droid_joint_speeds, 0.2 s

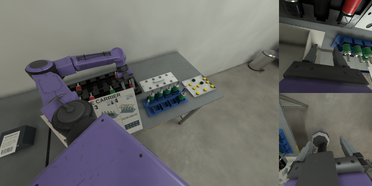R joints 131 75 69 98 -26 -136 93, 459 -420 332, 0 0 -100, -33 -95 0, 94. L joints 80 90 91 111 -30 -100 -70, 373 338 143, -21 -49 -85, 89 -46 4, 51. Torso joints 823. Base. Head 38 56. Camera 106 44 667, 44 34 -83, 61 -79 0

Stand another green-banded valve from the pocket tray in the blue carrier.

[0.00, 0.01, 0.00, 0.00, 0.00, 0.00, 0.00, 0.00, -0.09, 0.21, -0.26, -0.59, 0.32, -0.40, -0.67, 0.45, 0.000, 0.000, 0.000, 0.00, 0.00, 0.00]
